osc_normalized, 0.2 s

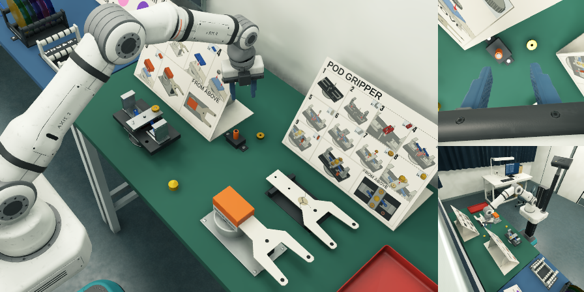R 739 -15 187, 8 0 -100, 83 -55 6, 46. Base. Camera 24 -737 1142, 42 49 -76, 75 -66 0

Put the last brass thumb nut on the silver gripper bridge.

[0.147, -0.178, -0.128, -0.005, 0.018, -0.007, 0.16, 0.000, 0.000, 0.000]
